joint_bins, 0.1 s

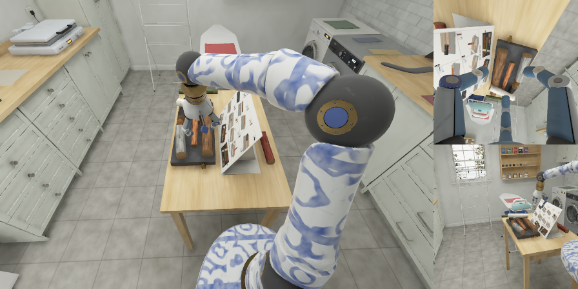R joints 25 23 66 97 -34 64 -24, 509 187 320, 28 -1 -96, 27 96 7, 70, tips 0 -42 147, 37 22 146, -37 22 147. Torso joints 569. Base. Head -2 49. Camera 18 148 771, 66 -3 -75, -4 -100 0

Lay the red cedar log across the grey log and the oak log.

149 125 135 128 135 127 107 125 128 128 128 128 128 128 128 128 128 127 128 128 128 128 128
